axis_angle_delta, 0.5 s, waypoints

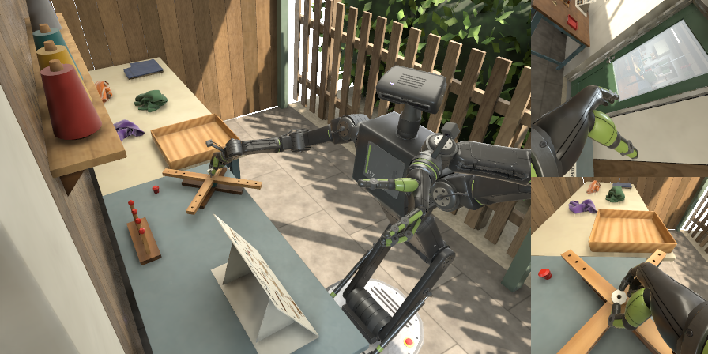R 461 -669 97, 51 -12 -85, -35 -93 -8, 16, tips 17 22 107, 18 61 109, 7 44 68, -10 41 61, -21 40 55. L 487 333 648, 97 -26 -2, -24 -91 32, 96, tips 15 12 123, 21 -106 124, 4 -106 125, -13 -107 122, -28 -104 102. Base. Camera 936 715 1151, -38 -70 -60, -87 50 -2

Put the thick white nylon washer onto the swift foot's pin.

right position: -0.1 0.0 -2.2; gripper: 1.2; thumb: 0.0 0.1 -0.1; index: 0.1 -0.4 -0.2; middle: 0.0 0.0 0.0; ring: 0.0 0.0 0.0; little: 0.0 0.0 0.0
left position: 0.0 0.1 0.0; rotation: -0.45 -0.89 0.02 0.1
base: 0.0 0.0 0.0
